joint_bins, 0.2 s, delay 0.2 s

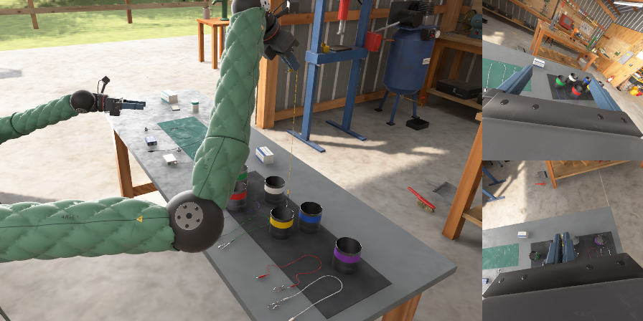R joints 91 43 -47 83 54 -97 -148, 951 -414 572, 70 -9 -71, -13 -99 0, 5. L joints 48 54 -40 125 34 -38 -125, 798 185 314, 84 -54 -10, -50 -82 27, 110. Torso joints 656. Camera 169 -1083 833, 59 65 -48, 75 -66 3

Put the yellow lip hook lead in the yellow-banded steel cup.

119 134 129 140 131 126 134 0 128 128 128 128 128 128 128 255 128
